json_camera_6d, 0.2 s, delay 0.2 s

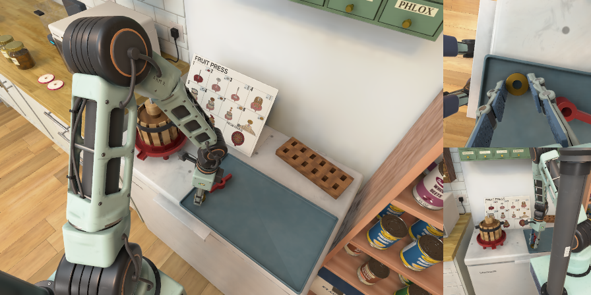R -73 160 888, -18 60 78, 21 -75 63, 39. Base. Camera 815, 1 -64 -77
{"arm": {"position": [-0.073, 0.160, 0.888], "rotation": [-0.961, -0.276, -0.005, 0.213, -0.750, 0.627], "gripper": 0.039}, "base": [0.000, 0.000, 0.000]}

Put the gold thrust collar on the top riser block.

{"arm": {"position": [-0.077, 0.135, 0.873], "rotation": [-0.961, -0.275, -0.006, 0.211, -0.750, 0.626], "gripper": 0.029}, "base": [0.000, 0.000, 0.000]}
